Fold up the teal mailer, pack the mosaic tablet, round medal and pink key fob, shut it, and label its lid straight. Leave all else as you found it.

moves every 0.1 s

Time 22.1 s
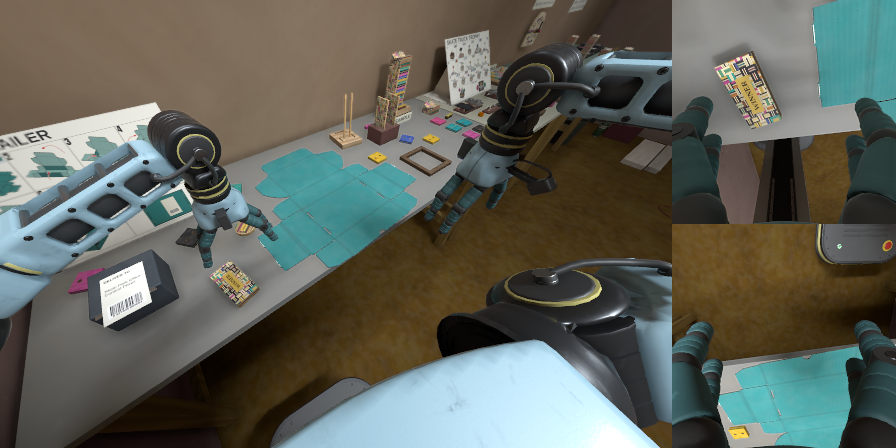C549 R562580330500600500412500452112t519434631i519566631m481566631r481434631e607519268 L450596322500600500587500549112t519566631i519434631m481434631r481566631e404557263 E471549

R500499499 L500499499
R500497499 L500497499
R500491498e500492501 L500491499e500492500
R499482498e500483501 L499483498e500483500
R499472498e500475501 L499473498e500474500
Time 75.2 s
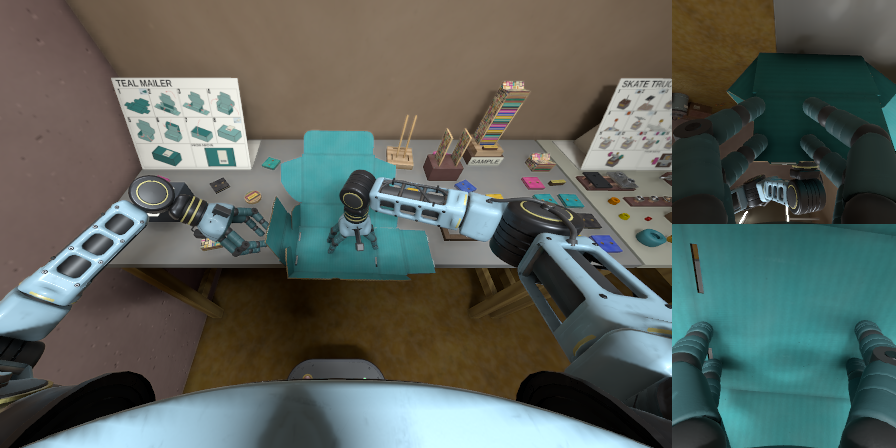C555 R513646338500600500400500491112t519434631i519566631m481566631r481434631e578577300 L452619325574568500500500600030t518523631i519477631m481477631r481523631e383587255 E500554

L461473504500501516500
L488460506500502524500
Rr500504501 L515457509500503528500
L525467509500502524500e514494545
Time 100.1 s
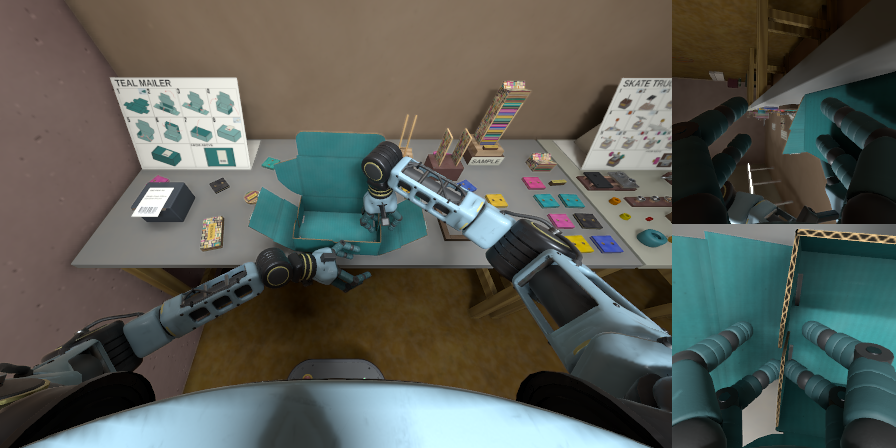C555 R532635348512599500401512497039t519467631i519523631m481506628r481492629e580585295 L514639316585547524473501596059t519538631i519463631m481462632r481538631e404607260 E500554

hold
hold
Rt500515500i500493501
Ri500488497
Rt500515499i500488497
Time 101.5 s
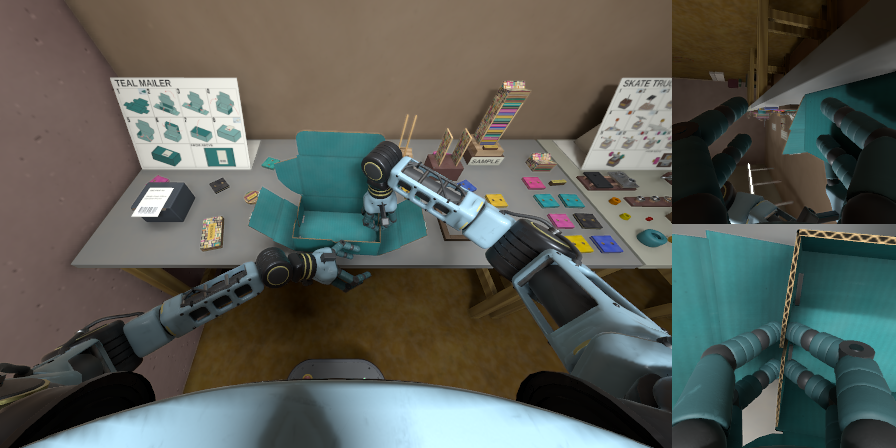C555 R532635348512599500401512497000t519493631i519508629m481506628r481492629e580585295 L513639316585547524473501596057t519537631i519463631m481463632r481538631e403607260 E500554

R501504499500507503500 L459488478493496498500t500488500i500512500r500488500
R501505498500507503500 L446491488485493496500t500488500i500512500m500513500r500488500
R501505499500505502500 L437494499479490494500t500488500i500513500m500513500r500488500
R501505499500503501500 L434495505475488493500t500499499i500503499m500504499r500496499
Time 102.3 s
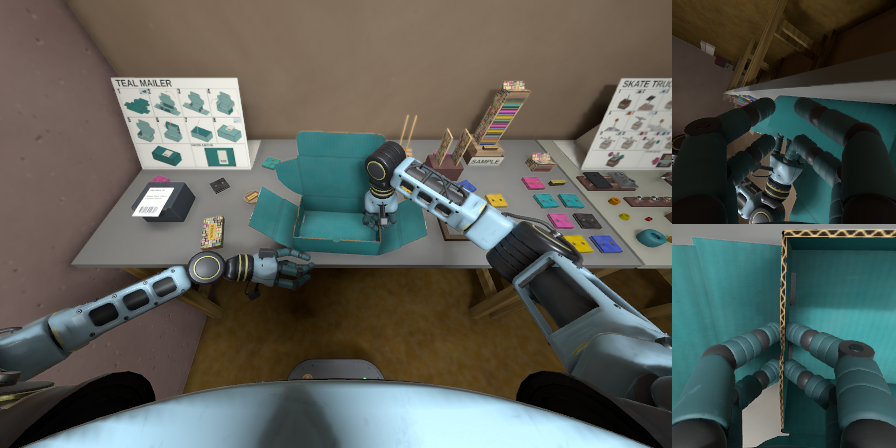C555 R532636348509600499401509505000t518493631i519508629m481506628r481492629e581586294 L478635313585548521457540581015t519516631i519485631m481485631r481516631e381585249 E500554

L434491507474487493500t500489496i500517493m500516493r500484494
L434490508474487493500t500500501i500499500m500499500r500500501
L435490508474487493500t500503502r500504502
L435490510474487493500
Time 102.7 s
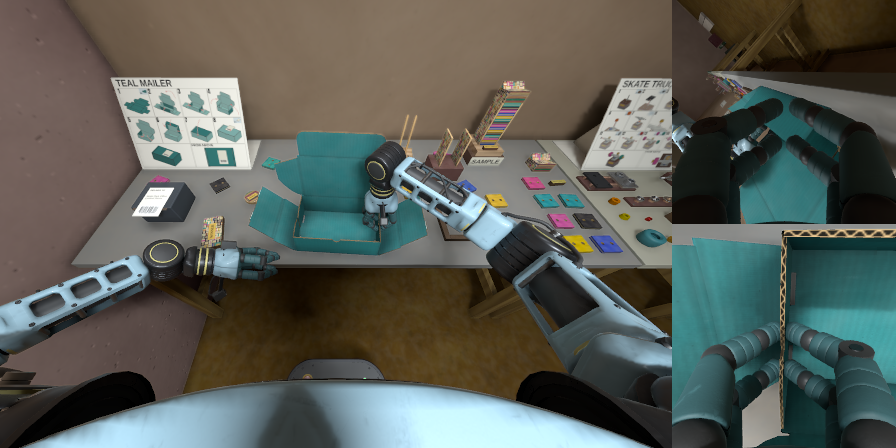C555 R532636348509600499401509505000t518493631i519508629m481506628r481492629e581586294 L458632315586548520451563560008t519513631i519489629m481488629r481511630e375573245 E500554

L437492516474487493500
L441496525474486493500
L455499540478486493500
L472501552484486494500
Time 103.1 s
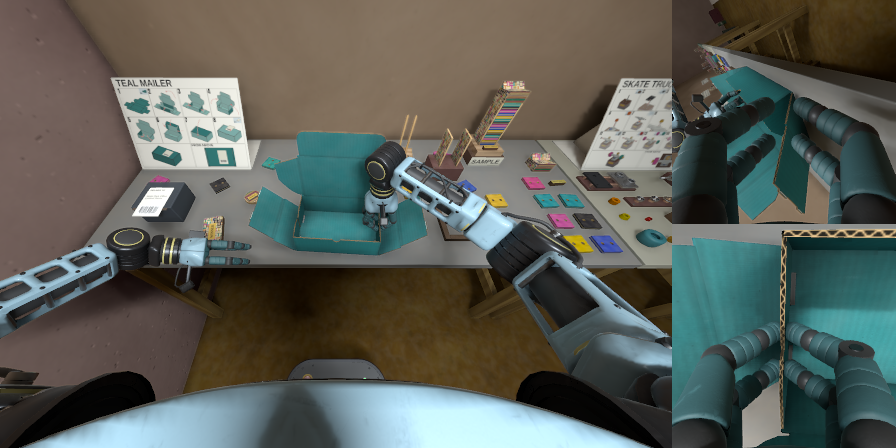C555 R532636348509600499401509505000t518493631i519508629m481506628r481492629e581586294 L439631322586547519449579534014t519515631i519485631m481485631r481515631e375570245 E500554

L491501562491487495500e520544529
L505500567496488496500e524541536
L512499569499488497500e526535541
L515498566501489498500e527528541
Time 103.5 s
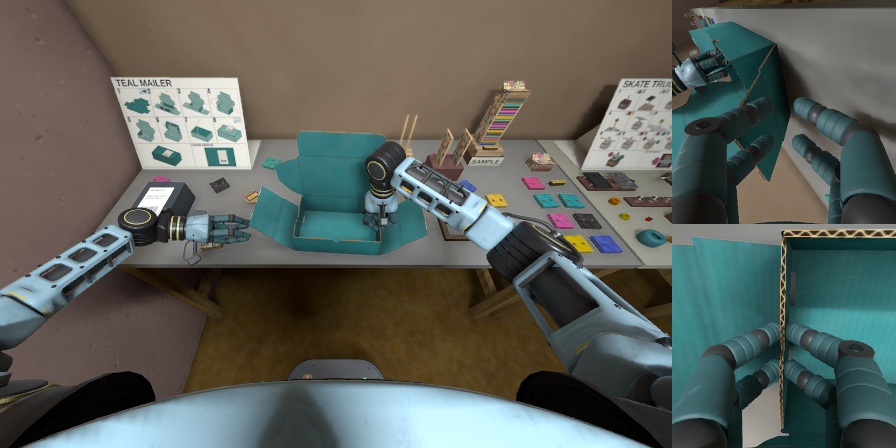C555 R532636348509600499401509505000t518493631i519508629m481506628r481492629e581586294 L437631341586544526450584521015t519515631i519485631m481484631r481515631e381583255 E500554

L512498549
L508498528501495499500
hold
L502499503
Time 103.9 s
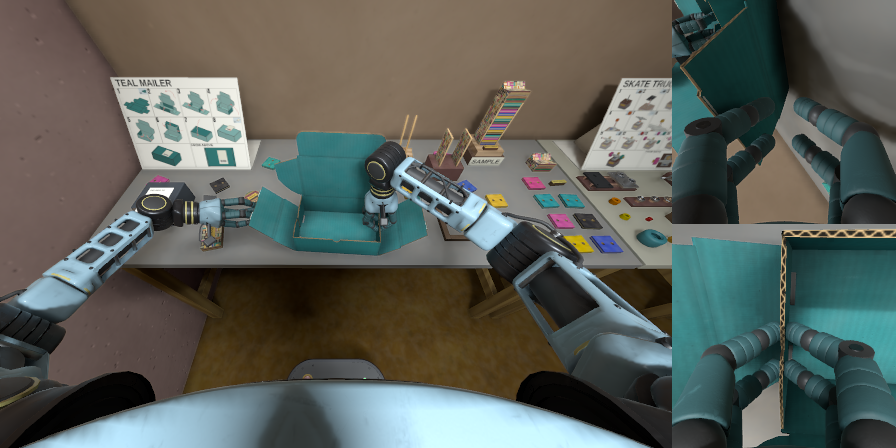C555 R532636348509600499401509505000t518493631i519508629m481506628r481492629e581586294 L440631353585542532450585519015t519515631i519485631m481484631r481515631e386588262 E500554

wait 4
L502499500
hold
hold
L502500500
hold
hold
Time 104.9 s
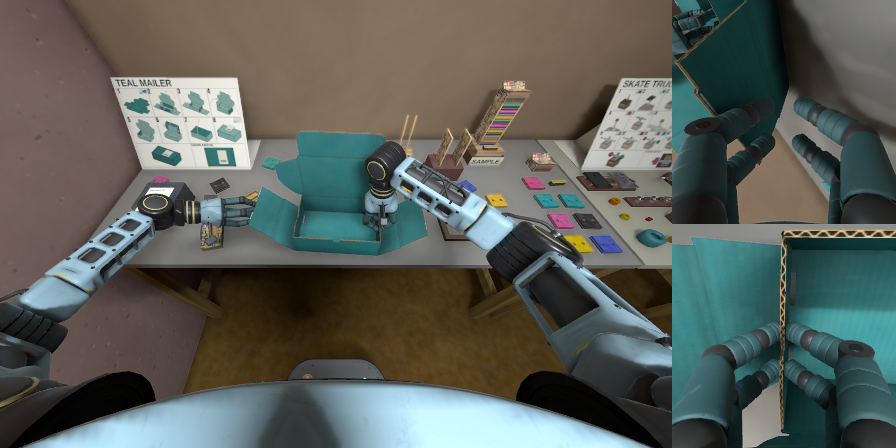C555 R532636348509600499401509505000t518493631i519508629m481506628r481492629e581586294 L440631354585542533450585518015t519515631i519485631m481484631r481515631e387588262 E500554

hold
L507495499501502500500t500506500i500494500m500494500r500506500
L513490500502505500500t500518500i500482500m500482500r500518500
L519487500502508500500t500521500i500478500m500479500r500522500
L522485500502509501500i500483500m500483500
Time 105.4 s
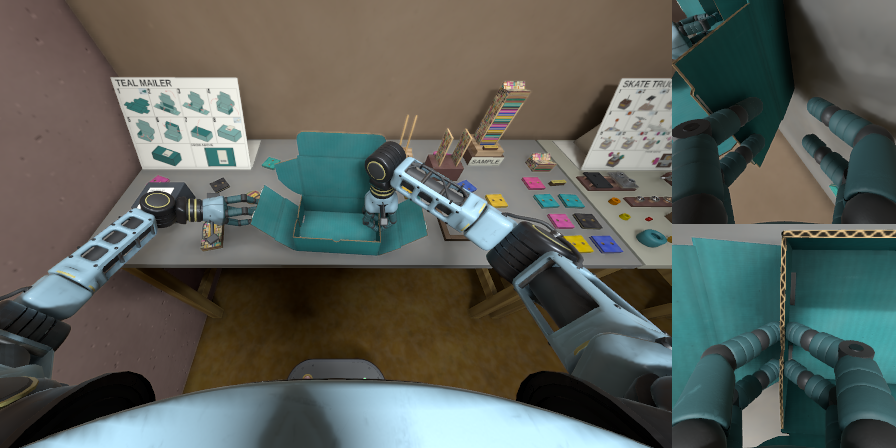C555 R532636348509600499401509505000t518493631i519508629m481506628r481492629e581586294 L443629354586542530451585521043t519530632i519471631m481471631r481529631e388588263 E500554

L524484500501510503500
L527483501500511505500
L530483501499511507500
L531483501498511508500
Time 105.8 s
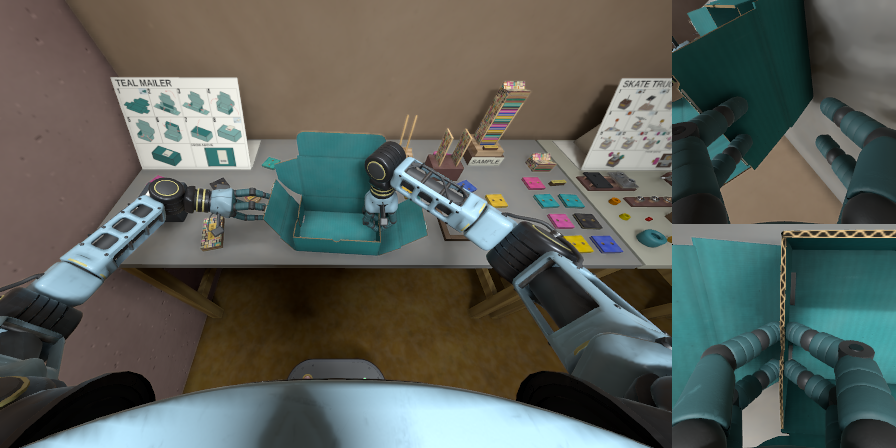C555 R532636348509600499401509505000t518493631i519508629m481506628r481492629e581586294 L451624354587545520451583527059t519537631i519462631m481463631r481538631e390588268 E500554

L532486500496510509500
L533489499494508510500
L534492499493507511500
L534493499492506511500
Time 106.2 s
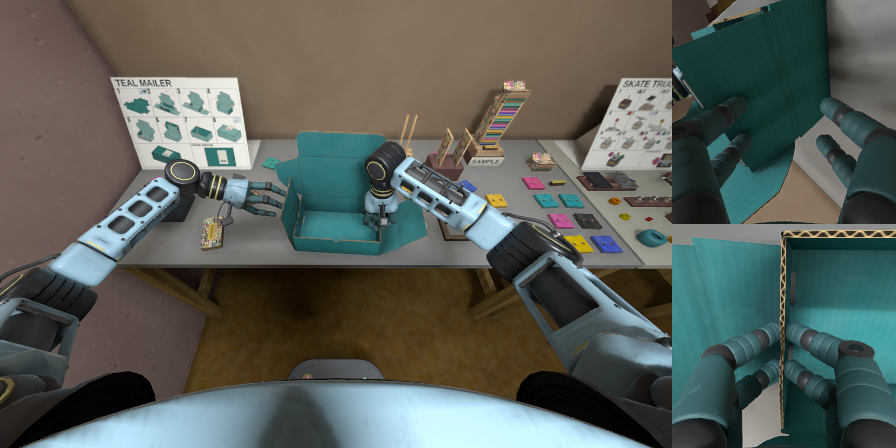C555 R532636348509600499401509505000t518493631i519508629m481506628r481492629e581586294 L461621354583554510445579528059t519537631i519462631m481463631r481538631e393586275 E500554

L530497498491505512500
L524500498490503512500
L520503498490501512500m500499500e513490520
L518504498491500512500
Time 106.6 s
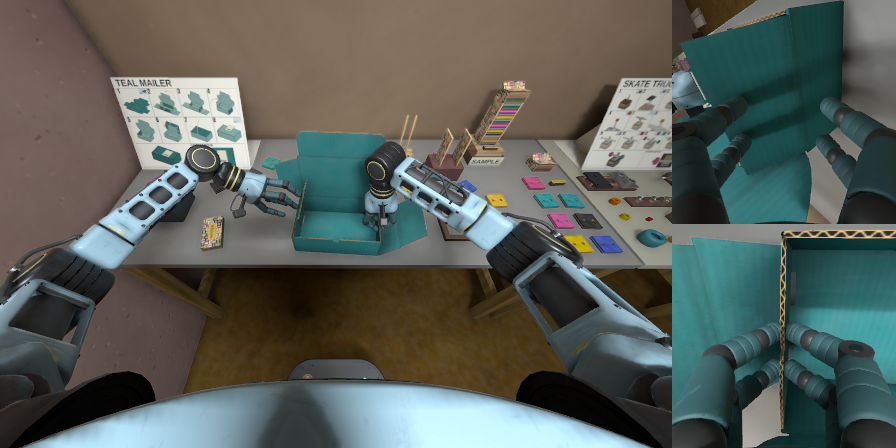C555 R532636348509600499401509505000t518493631i519508629m481506628r481492629e581586294 L468621353576565500437574523059t519537631i519462631m481462631r481538631e398584282 E500554

L516505497492498514500
L516506496493496515500
L515507496493494517500
L515507496494494517500
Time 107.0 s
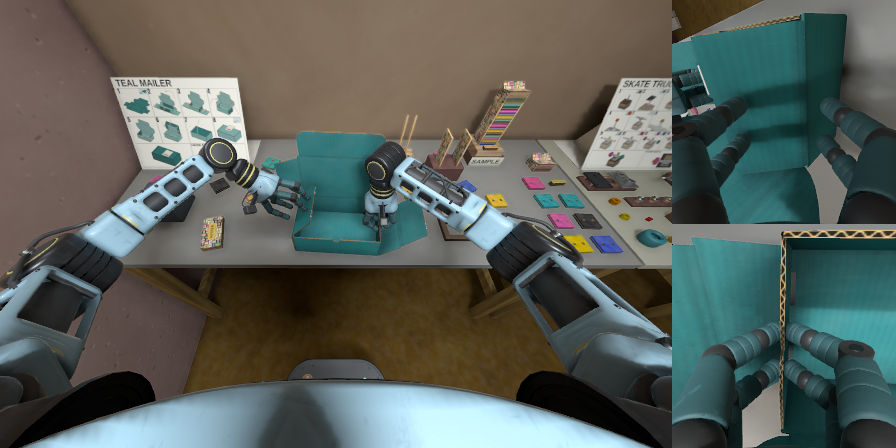C555 R532636348509600499401509505000t518493631i519508629m481506628r481492629e581586294 L473623352566575496426565515059t519537631i519462631m481461631r481538631e401581287 E500554

L514508497496495517500
L513510498499497518500
L512512498500499518500i500498501
L511514498501500519500
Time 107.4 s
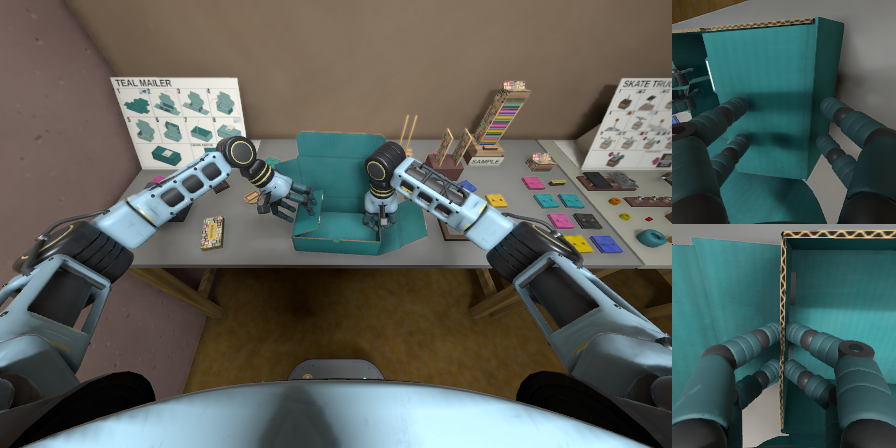C555 R532636348509600499401509505000t518493631i519508629m481506628r481492629e581586294 L476626352551586496414551509058t519537631i519463631m481461631r481538631e405579291 E500554

L508522498501500521500
L504528499502500522500
L502525500502500517500i500499500
Lm500501500
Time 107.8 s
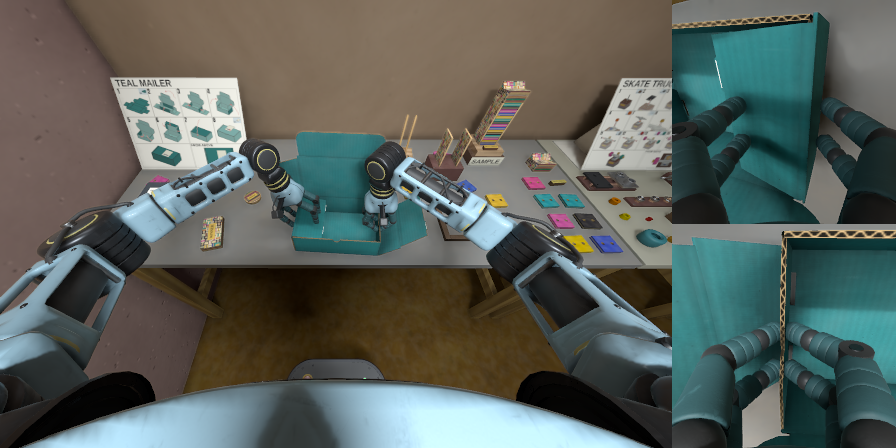C555 R532636348509600499401509505000t518493631i519508629m481506628r481492629e580586294 L477633352531595497406532510060t519537631i519461631m481461631r481538631e410578295 E500554

hold
L500502499i500501500
L500501499500500501500
hold
